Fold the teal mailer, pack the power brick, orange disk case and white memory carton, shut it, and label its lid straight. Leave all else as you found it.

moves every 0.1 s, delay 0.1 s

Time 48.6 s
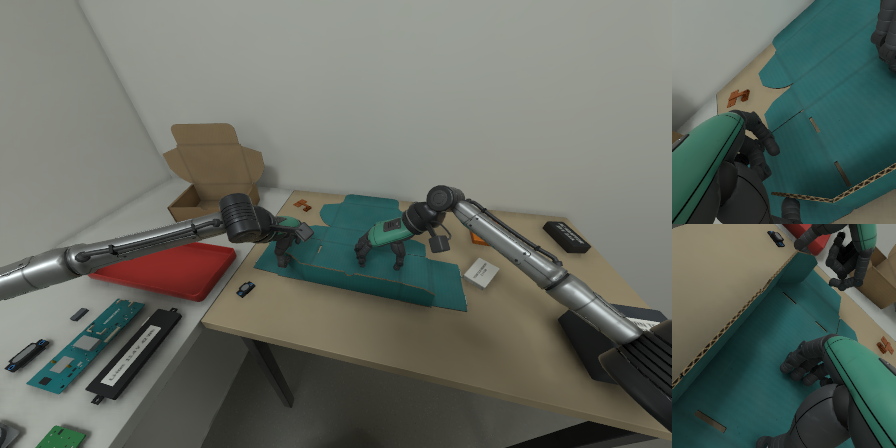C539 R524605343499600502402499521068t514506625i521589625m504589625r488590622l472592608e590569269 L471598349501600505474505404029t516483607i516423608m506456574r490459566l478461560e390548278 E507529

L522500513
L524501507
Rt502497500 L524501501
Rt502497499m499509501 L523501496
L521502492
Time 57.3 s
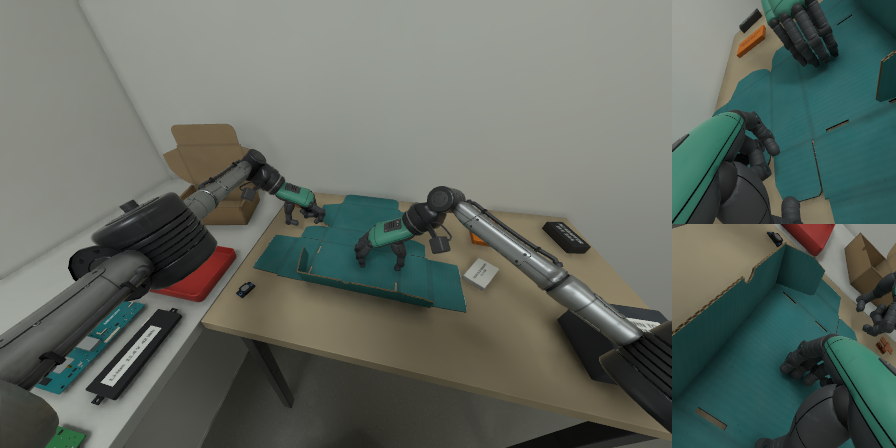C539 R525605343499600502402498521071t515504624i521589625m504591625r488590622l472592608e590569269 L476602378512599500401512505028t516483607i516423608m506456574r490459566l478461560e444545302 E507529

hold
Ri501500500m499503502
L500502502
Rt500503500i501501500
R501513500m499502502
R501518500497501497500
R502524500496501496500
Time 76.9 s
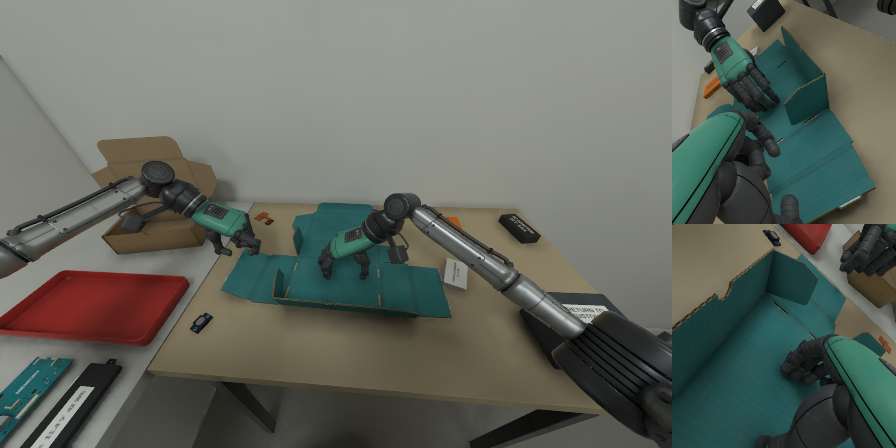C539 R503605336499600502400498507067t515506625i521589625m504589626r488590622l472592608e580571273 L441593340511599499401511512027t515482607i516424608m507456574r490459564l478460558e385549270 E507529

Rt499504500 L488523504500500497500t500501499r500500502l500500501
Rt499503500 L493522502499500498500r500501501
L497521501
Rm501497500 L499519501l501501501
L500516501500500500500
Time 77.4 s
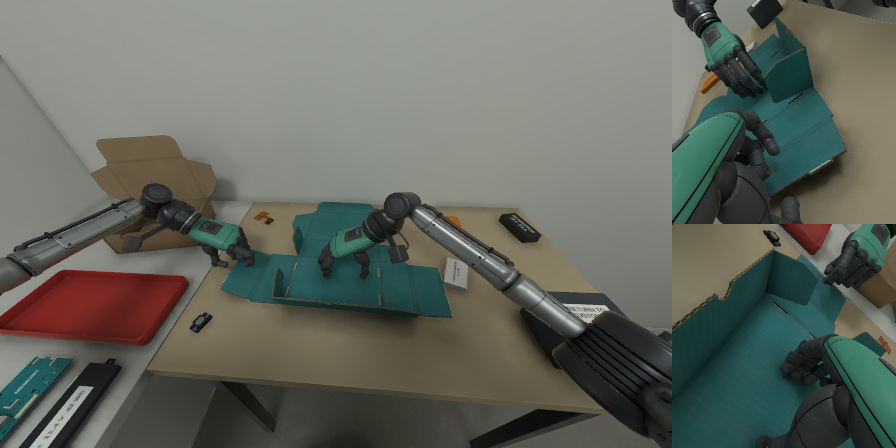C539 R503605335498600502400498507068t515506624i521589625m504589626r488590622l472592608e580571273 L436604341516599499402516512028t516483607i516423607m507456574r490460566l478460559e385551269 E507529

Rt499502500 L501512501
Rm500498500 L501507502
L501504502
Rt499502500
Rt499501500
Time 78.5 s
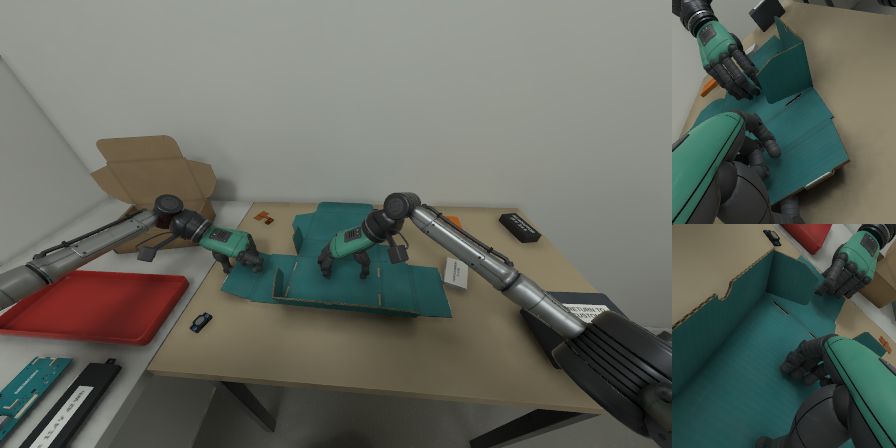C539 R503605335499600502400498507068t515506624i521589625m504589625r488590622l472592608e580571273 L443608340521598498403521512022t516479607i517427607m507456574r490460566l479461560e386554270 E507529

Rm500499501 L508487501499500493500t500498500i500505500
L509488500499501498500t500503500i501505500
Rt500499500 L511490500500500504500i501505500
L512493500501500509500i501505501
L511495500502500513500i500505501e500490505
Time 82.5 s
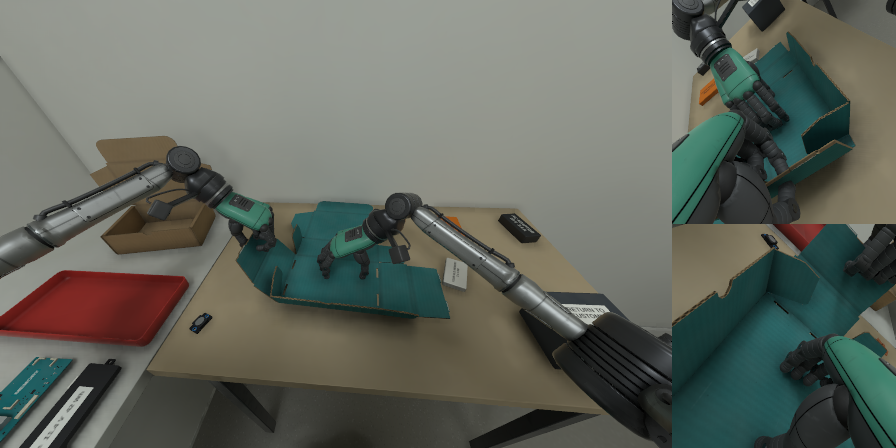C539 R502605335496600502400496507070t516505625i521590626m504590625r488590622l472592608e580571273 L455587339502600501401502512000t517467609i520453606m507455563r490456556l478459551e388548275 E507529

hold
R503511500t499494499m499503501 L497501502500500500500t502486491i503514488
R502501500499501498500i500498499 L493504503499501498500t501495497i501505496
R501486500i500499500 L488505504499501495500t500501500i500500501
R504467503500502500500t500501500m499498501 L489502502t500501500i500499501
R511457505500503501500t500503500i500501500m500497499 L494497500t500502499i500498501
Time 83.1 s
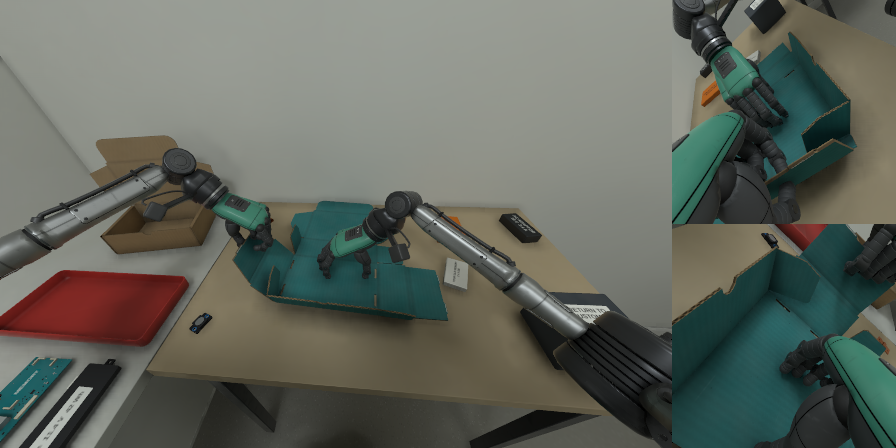C539 R503603335498600501400498508076t515500624i521588625m503594626r488590622l472592608e581570273 L453588339506600500401506513000t517468609i520453606m507455563r490456556l478459551e387548273 E507529

R526465511500505502500t500504500m501496499 L498489499t500502499i499497501
R539478517500507503500 L501482499t500505500i499493501m500500502r500501501l500501501
R545487521500509504500 L509474498t500507498i498485500m500501506r500501502l501502503e502491505
R546490522500510504500 L519470497499500502500t500510499i498481500m500502507r500502503l501502505e506490510
R546490522500510504500 L531479495500500503500t499512500i498480500m499500506r500502507
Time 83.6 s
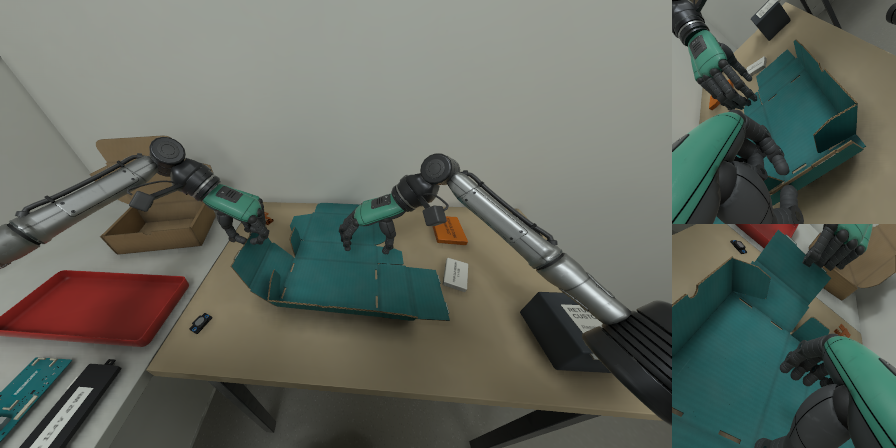C539 R517587342493600502402493518071t515504624i521589625m504590625r488590622l472592608e588565272 L453581339507600500401507513009t517474609i519445608m507456565r490457557l478460552e387546274 E507529

R545491521500509503500 L542493493500500504500t499510502i498485500m499500505
R537493517501507503500 L547500493500500504500t499505500m499500504r500500504l500500502
R526495513501505502500 L546500494501500504500t499499498m500500503r500500502l500500502
R514497507500503501500 L537499494501500503500t500497498r500500502
L526500495l500500502
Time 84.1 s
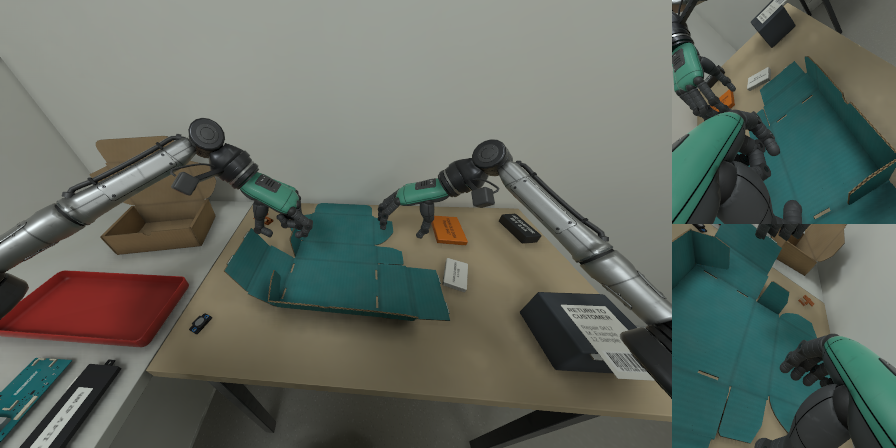C539 R538583352488599504406487532070t515504624i521589625m504590625r488590622l472592608e593563270 L473575336500600500401500513031t515485608i516423608m506457573r490459564l479461557e395546283 E507529

L513500497r500501501
hold
hold
hold
L500500500
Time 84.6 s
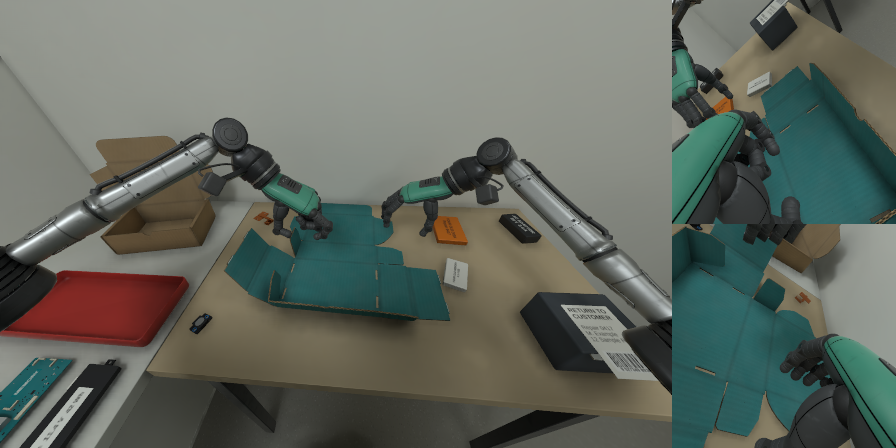C539 R539583352487599504407487533070t515504624i521589625m504590625r488590622l472592608e594562270 L481575335499600501401499513029t516483607i516423608m506456574r490460566l478461559e399547286 E507529

Le499496501
hold
hold
Lt501501501i500499502m500500501
Lt502505508i500493510m499499512
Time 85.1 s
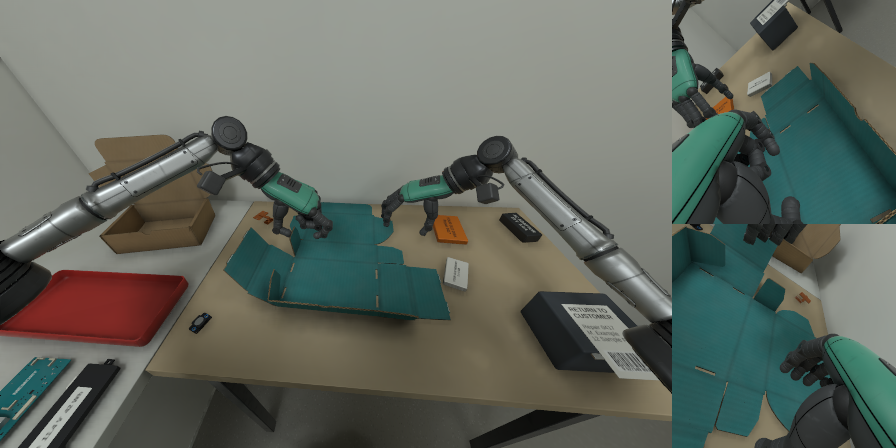C539 R539582352487599504407487533070t515504624i521589625m504590625r488590622l472592608e594562270 L481575335499600501401499513029t516483607i516423608m506456574r490460566l478461559e399545286 E507529

Lt502514515i502482516m499486535
Lt498523515i504476514m499463547
Lt498523508i506481506m501443537
Li504493501m501457517
Li504498499m501473502
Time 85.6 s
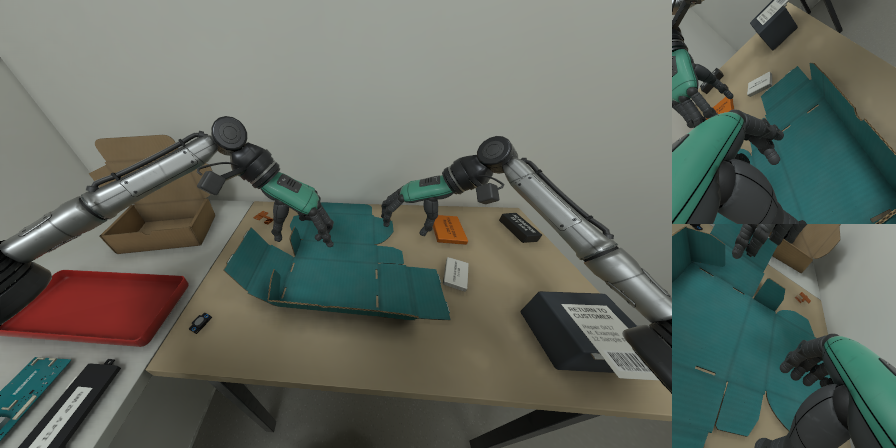C539 R539582352487599504407487533070t515504624i521589625m504590625r488590622l472592608e594562270 L480575335499600501401499513089t515508624i521396625m505413625r490460566l478461559e399545286 E507529

Lt500503499m501488499
hold
Lm500496500
hold
Ri499501500m500498500
Rt500495501i498506501m500483494r500489498l500497501
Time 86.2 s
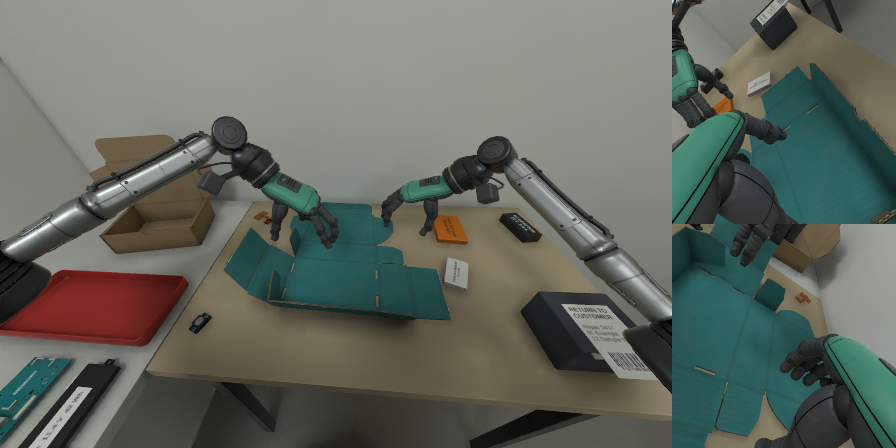C539 R539582352487599504407487533070t515504624i521589625m504590625r488590622l472592608e594562270 L481575335499600501401499513096t515512623i523399626m506394625r490460566l478461559e399545286 E507529

Rt500489500i496512500m501465479r500467487l503475502
Rt500486499i495513499m502459457r502453463l507452486
Rt500489499i496509498m501474459r503464449l506452462
Rm501489475r502484460l502475453
Rl501494468
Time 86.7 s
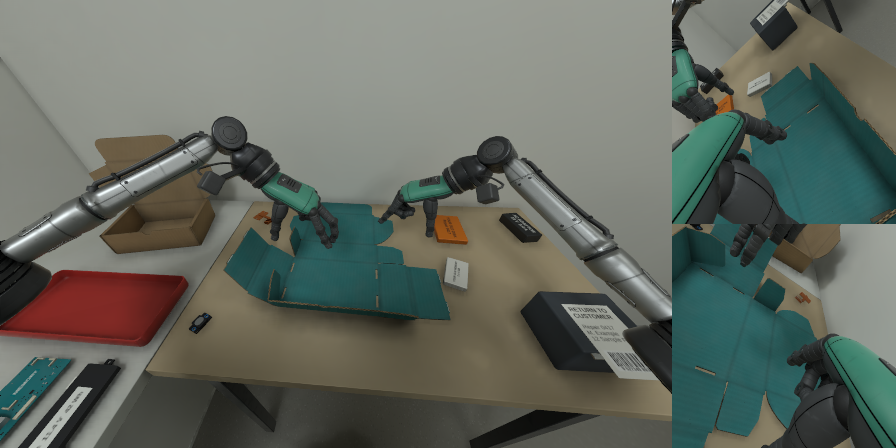C539 R539582352487599504407487533071t515489623i515604624m506545582r490541578l478538584e594562270 L481575335499600501401499513096t516513623i523399626m506393625r490460566l478461559e399545286 E507529

Rm501499495r500500495l500503487
Rr500500498l501500495
Rl500501497
hold
Rl500500499
hold
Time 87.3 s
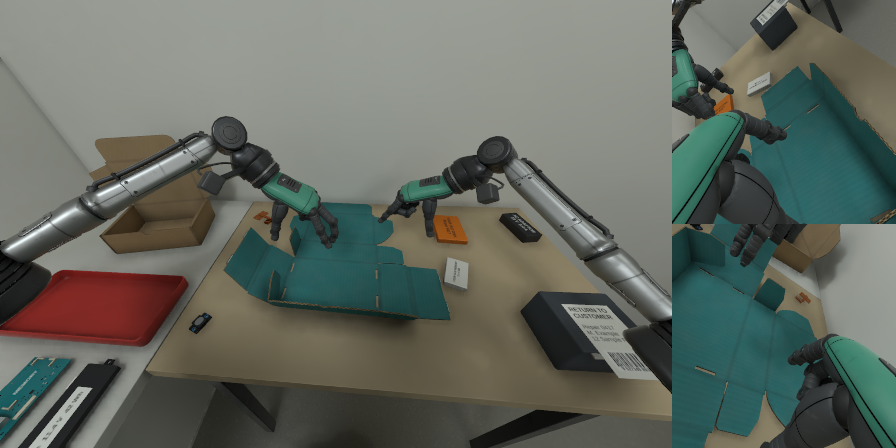C539 R539582352487599504407487533071t515488623i515605624m507544575r490540566l478539560e594562270 L481575335499600501401499513096t516513623i523399626m506393625r490460566l478461559e399545286 E507529

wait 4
R500504500t500504501i500499500 L504503499t500495501i500498499m500502500
R500509499t500510502i500494502e502500498 L509507497t499493502i500502500m500505500
R500512499t500515501i500489501 L511509496500500501500m500506500
R500511499i500485498 L511508497i501499499m500501500
R500511500i500489496 L510509497500499500500t500491502m500502501r500500499
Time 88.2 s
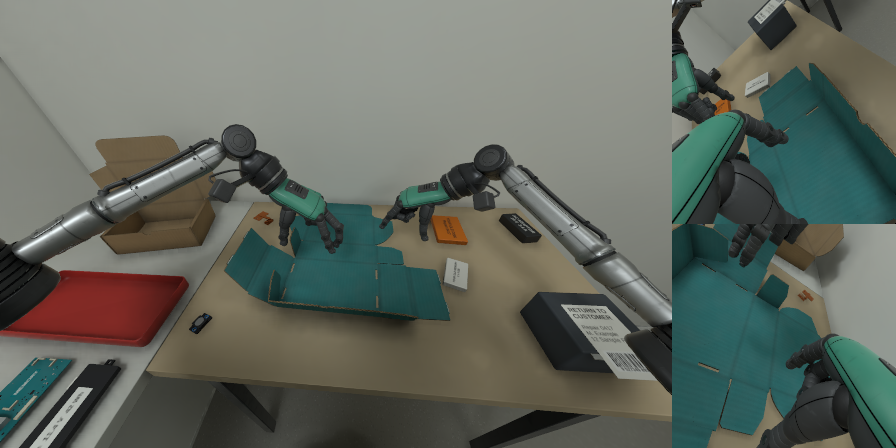C539 R539586352487599504407487533056t514499624i515596626m507544575r490540566l478539560e594563269 L484578334498600501401498513090t515506624i523404627m506399625r490460566l478461559e400546286 E507529

R500510500i500490489 L510509496t500499500i501493498m500502500r500499500
R500511499t500499497i501489484 L510508496t500498500i500494498
R499511499t501504494i501491487 L510508497t500488501i500501500m500508500r500500498l501500499
R500510499t501510486i500497493 L506511498t500503499i500496499m500501500r500500501l501500501
R500510499500499500500t501511484i500499499 L503515499t500501500m500501500r500500501
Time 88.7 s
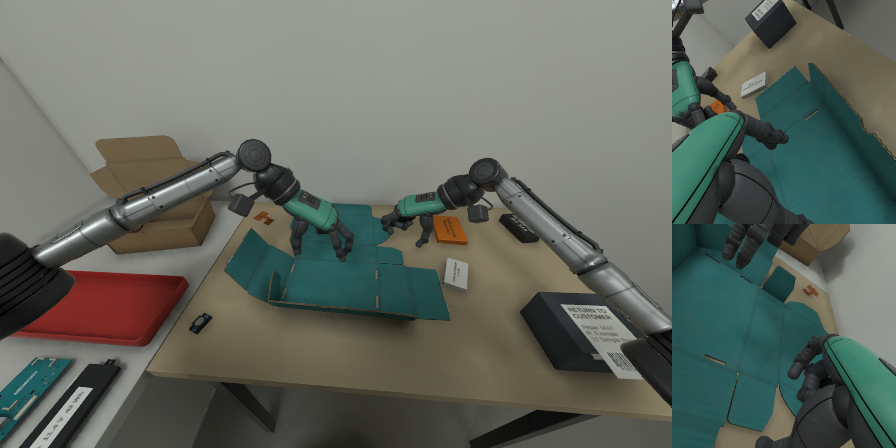C539 R538592352487599504407487533038t516507622i516577608m507544575r490540566l478539560e594565268 L489583332499600501401498512078t515497626i523405627m506404625r490460565l479461559e402548288 E507529

R500511500t500508491i500498499 L500517500t500509499m500497500r500500501l500500501
R499511500t499507501i501490497m500500498r500500498l501500498 L500516500i500498499m500498500
R499511499t500501498i500500499m499500500r500499500l501500500 L500516500
R499510499t500503498i501496499m500499499r500500499l500500499 L500516500i500502500
R500510499t500498495i499505501m500500501r500500501l500500501 L499516500
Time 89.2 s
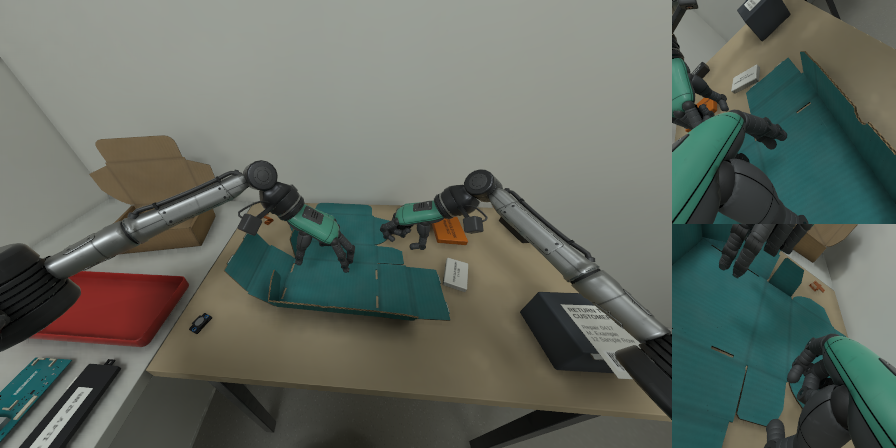C539 R538598352487599504406487532025t516519610i517573606m506544574r490540566l479539559e593567267 L490592332499600501401499512091t515506625i524399626m506401625r490460566l479461560e402552287 E507529

R500511500 L499516500
R499511500i499504501 L500516500
R499510499 L500515499
R500506499 L500509499
hold
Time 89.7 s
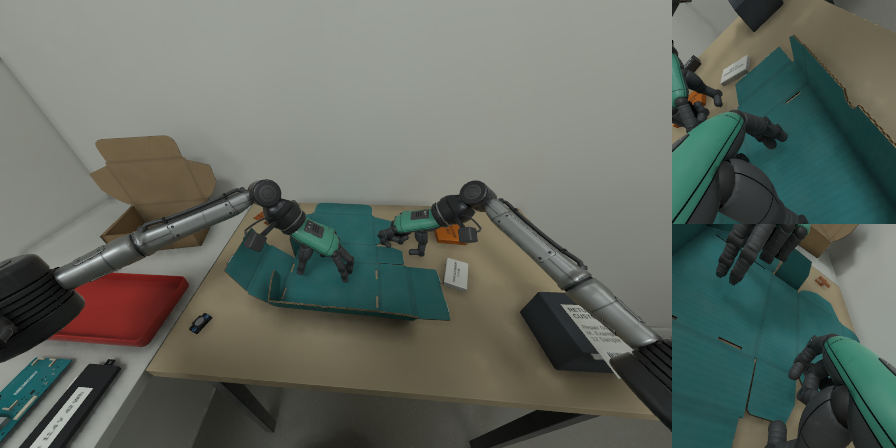C539 R538604352487599504406487532028t516517606i516577607m506544574r490540566l479539560e592569266 L489600332499600500401499512090t515506625i524401626m506401625r490460566l479461560e403555286 E507529

hold
hold
hold
L500499499
L500498498
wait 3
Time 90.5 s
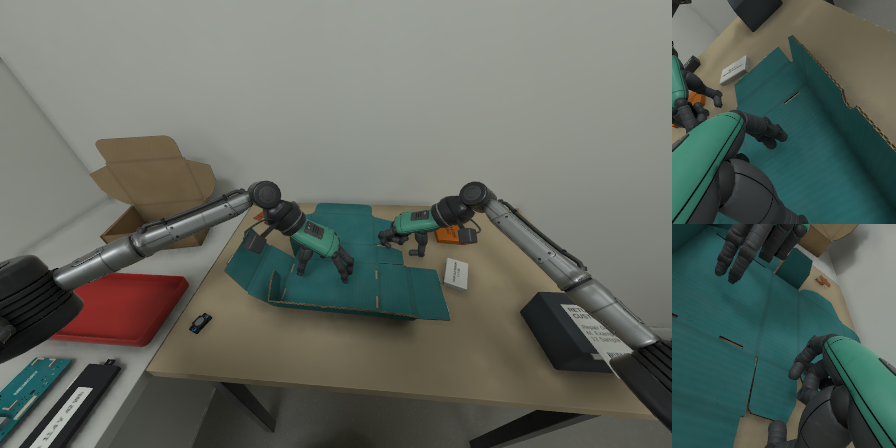C539 R538604352487599504406487532028t516517606i516577607m506544574r490540566l479539560e592570266 L489600332499600501401499512090t515506625i524401626m506401625r490460566l479461560e402555286 E507529

R499506500 L500509501
R499513499 L499517501
R499515499 L499518500
R499511500 L500512500e500501499
R498506500 L500510500
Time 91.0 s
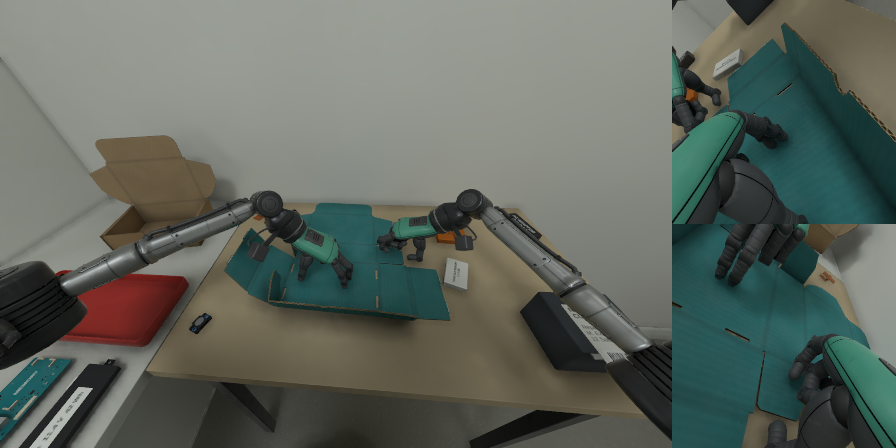C539 R538609352487599504406487532028t516517606i516577607m506544574r490540566l479539560e592571266 L489605332499600501401499513090t515506625i524401626m506402625r490460566l479461560e403557285 E507529

R497503500 L499512500
R495502501 L499512500m500498501
R493502502 Lt500500499
R492502502 Li500500499m500497502
R492502502500500501500t501499500 Lt501499499
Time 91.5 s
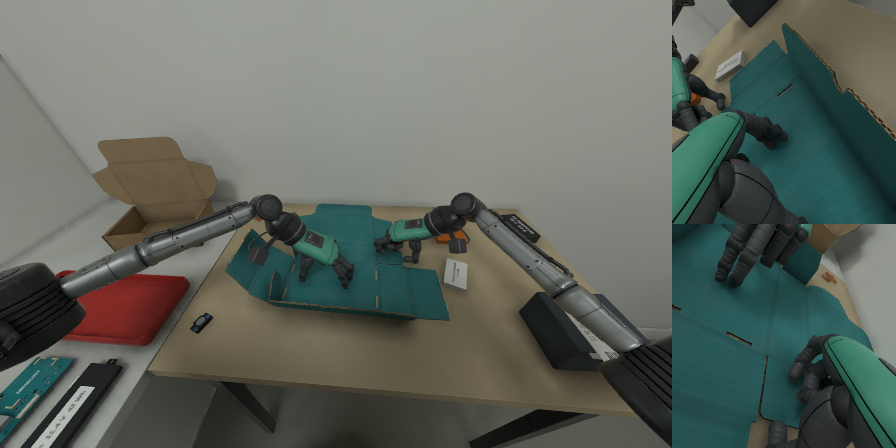C539 R536610352488599504406487532028t515517606i516577607m506544574r490540566l479539560e590572267 L490606333501600502401501512090t515507624i524401626m507403624r490460566l479461560e403558285 E507529

R494499502502500506500t501500500 Lm499496502
R496497501503500512500 Li500499500
R497494501504500513500 Lt500498501m499494503
R496492501504500512500t502503499 Lt500497501
R495490501503500510500 Lm499493502
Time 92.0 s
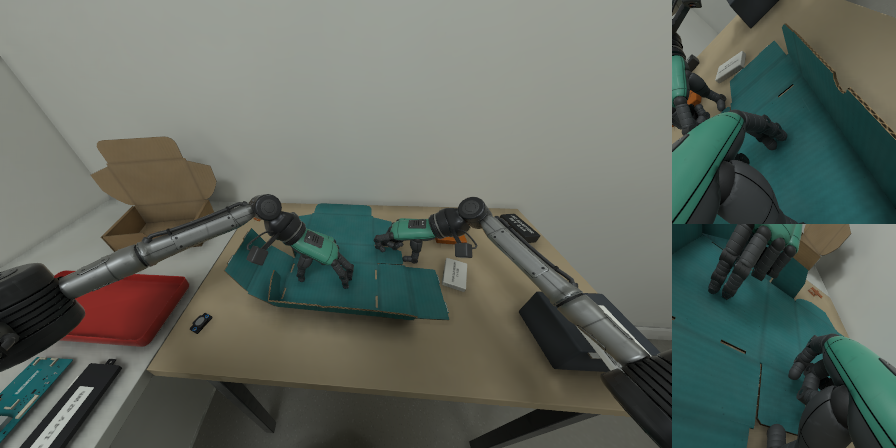C539 R534607353474596509409473531031t515514608i516577607m506544574r490540566l479539560e590574264 L490606333502600502401502513090t515507624i524400625m507403625r490460566l479461560e402558285 E507529

R494490501502499508500t502504498 Lm498492502
R492489502501499505500t502505498 Lt500498501
R491489502 Lm498491502
R491493501t502505498 Lt500498501m498490502
R493498500500500501500 Lm498489501
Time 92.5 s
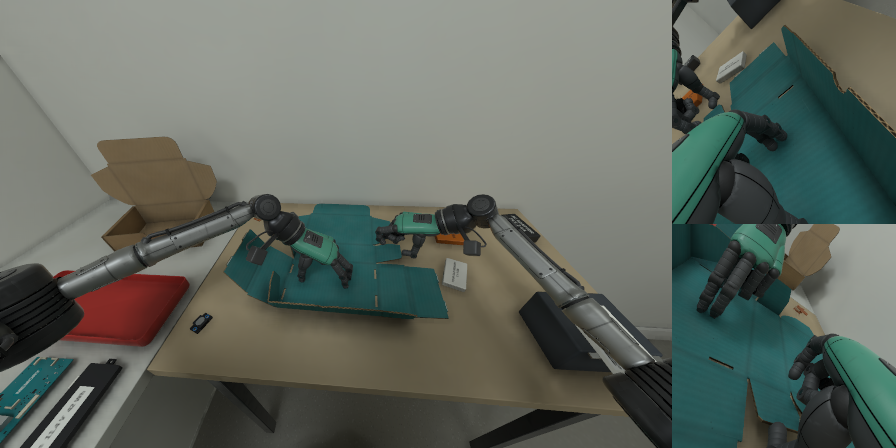C539 R533602353466593512412464530029t515516607i516577607m506544574r490540566l479539560e591575264 L489606333502600502401502513089t515506625i524400625m507404625r490460566l479461560e402558285 E507529

Rt503504498 Lm498488501
R494503501
Rt503502499 Lm498487500
Rt503501500 Lm498486500
Rt503500500 Lt500499500
